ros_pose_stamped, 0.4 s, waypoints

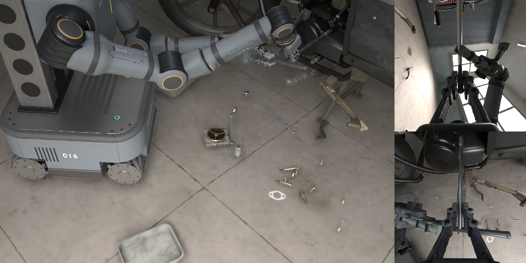R 687 31 413, 33 50 -80, 71 -69 -14, 10. L 622 41 387, 56 -78 28, -20 20 96, 11. Camera 441 -1080 1190, -3 70 -72, 100 5 1
right_pose: {position: {x: 0.6873, y: 0.0307, z: 0.4129}, orientation: {x: -0.882, y: -0.350, z: -0.257, w: 0.183}}
right_gripper: {position: 0.0098}
left_pose: {position: {x: 0.6215, y: 0.0409, z: 0.3874}, orientation: {x: 0.574, y: 0.168, z: 0.262, w: 0.757}}
left_gripper: {position: 0.0107}

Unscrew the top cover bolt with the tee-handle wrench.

right_pose: {position: {x: 0.6866, y: 0.0315, z: 0.4133}, orientation: {x: -0.881, y: -0.351, z: -0.257, w: 0.185}}
right_gripper: {position: 0.0000}
left_pose: {position: {x: 0.6220, y: 0.0401, z: 0.3882}, orientation: {x: 0.573, y: 0.165, z: 0.264, w: 0.758}}
left_gripper: {position: 0.0258}
